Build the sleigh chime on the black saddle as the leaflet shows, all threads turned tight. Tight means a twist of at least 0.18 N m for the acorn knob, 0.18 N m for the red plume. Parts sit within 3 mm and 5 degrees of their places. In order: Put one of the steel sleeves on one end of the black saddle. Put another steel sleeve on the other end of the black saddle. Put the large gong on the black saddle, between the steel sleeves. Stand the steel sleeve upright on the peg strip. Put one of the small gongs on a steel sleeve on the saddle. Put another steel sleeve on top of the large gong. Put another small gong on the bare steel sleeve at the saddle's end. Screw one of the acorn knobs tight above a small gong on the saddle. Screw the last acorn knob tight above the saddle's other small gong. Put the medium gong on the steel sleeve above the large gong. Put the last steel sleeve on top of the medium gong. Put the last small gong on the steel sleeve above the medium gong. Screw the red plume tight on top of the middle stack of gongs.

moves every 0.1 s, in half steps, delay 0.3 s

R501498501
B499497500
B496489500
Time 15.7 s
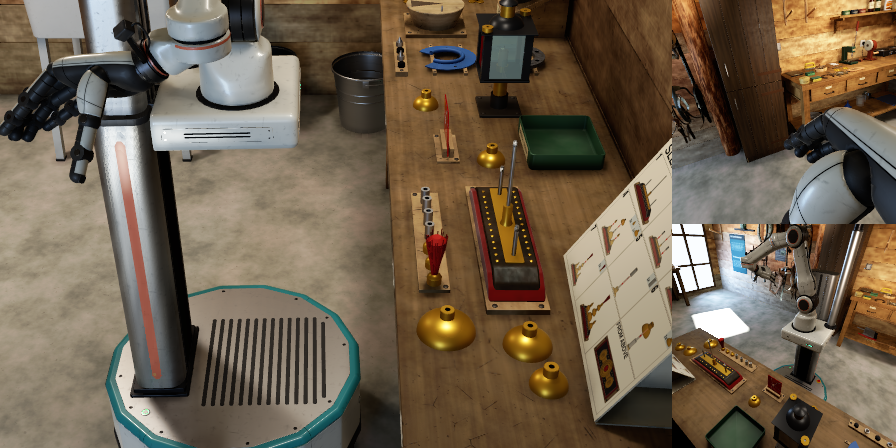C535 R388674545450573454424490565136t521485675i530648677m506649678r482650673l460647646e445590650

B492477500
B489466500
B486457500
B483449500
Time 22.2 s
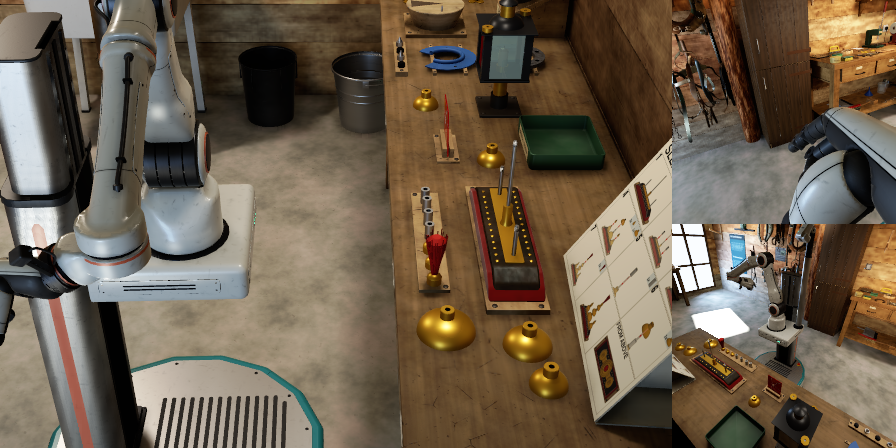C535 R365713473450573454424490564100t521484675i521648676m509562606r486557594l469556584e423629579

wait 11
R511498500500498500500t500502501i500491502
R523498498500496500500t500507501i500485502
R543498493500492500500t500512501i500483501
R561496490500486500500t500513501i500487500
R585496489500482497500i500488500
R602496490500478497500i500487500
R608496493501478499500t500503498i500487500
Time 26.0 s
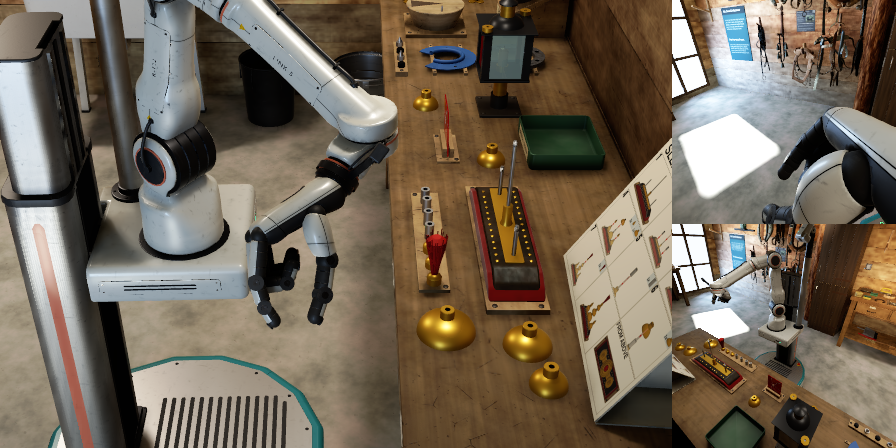C535 R481712497508578438403493478021t521536677i522596678m509562605r486557594l470556585e431625602

R566502583506472497500
R562502587504470499500
R560502591504468499500
R553502593504470499500i500501500
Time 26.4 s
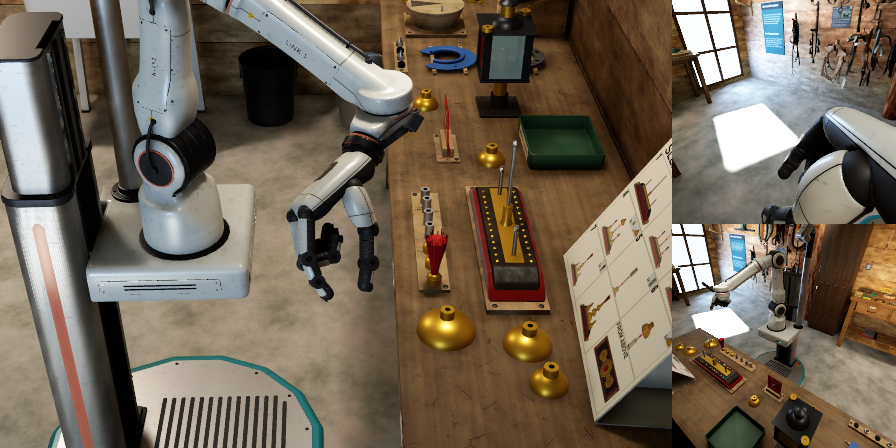C535 R499712514521579443409494459022t521536677i522596678m509562605r486557594l470556585e428624606

R547504595504470499500
R543504599504470499500
R540502602506468500500
R533504603506468500500
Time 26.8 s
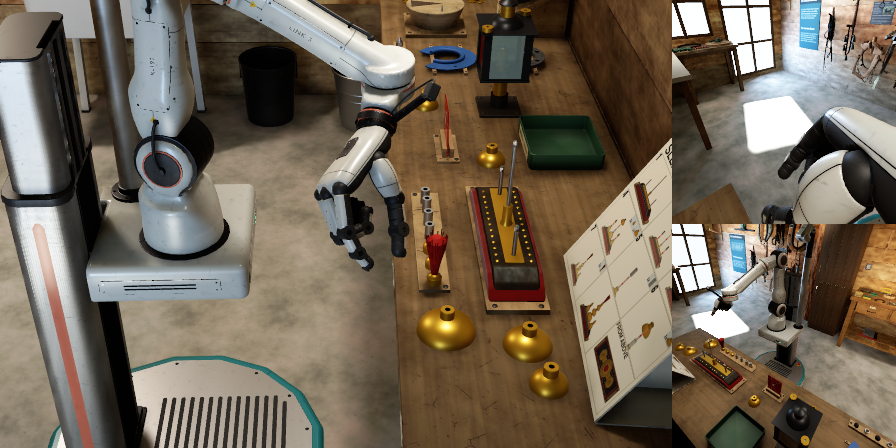C535 R512713534532580450420495440022t521536677i522596678m509562605r486557594l470556585e423624608

R527504603506468500500
R522506606506468500500
R516504605506468500500
R509506606506466500500
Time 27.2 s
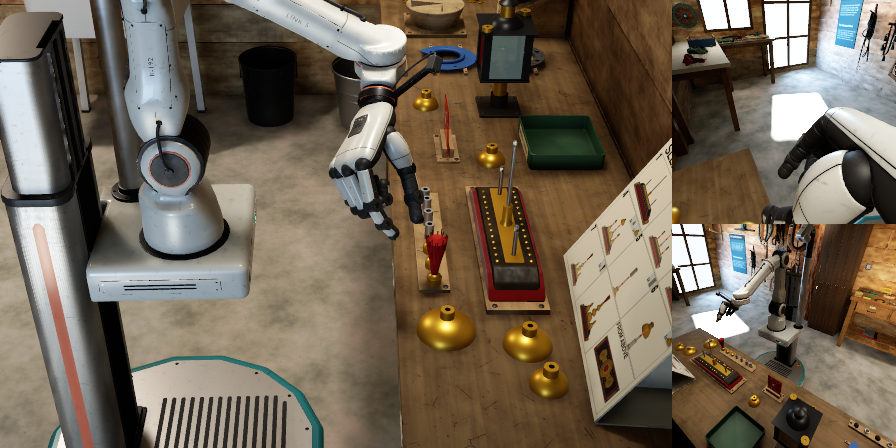C535 R521714556542581459435496424023t521536677i522597678m509562605r486557594l470556585e419624608

R502506608506466500500
R496506605506466503500
R490506604506466503500
R486506597504468502500
